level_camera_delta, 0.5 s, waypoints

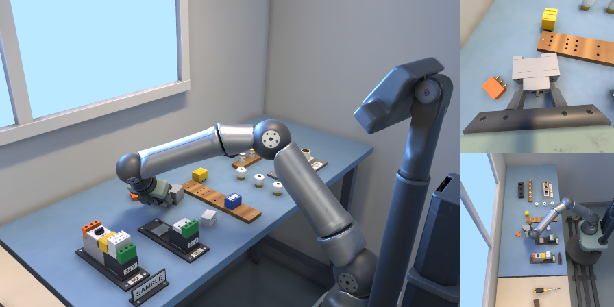R -193 675 1082, 21 78 59, 94 0 -34, 46. Base. Camera 698, 1 43 90, 100 -2 0

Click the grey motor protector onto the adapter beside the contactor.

R509443450448509537490
